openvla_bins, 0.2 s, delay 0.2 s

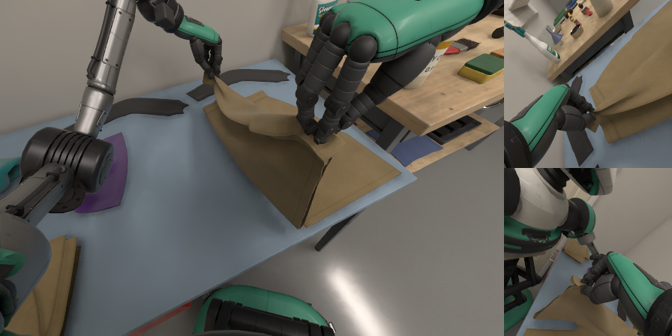R 75 -41 205, -31 65 70, -90 5 -44, 0, tips 14 35 124, 21 48 125, 4 51 127, -13 47 121, -28 49 110. L -108 -256 520, 2 54 84, -87 42 -26, 0, tips 18 -43 124, 22 -56 127, 4 -48 126, -12 -47 122, -27 -48 110. Base. Head 12 42. Camera 1206, -4 -58 -81

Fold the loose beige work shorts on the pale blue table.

137 133 142 130 128 128 0 128 128 128 128 128 128 128 128 128 128 128 128 128 128 128 133 129 135 128 127 129 0 128 128 128 128 128 128 128 128 128 128 128 128 128 128 128 128 128 128 128 128
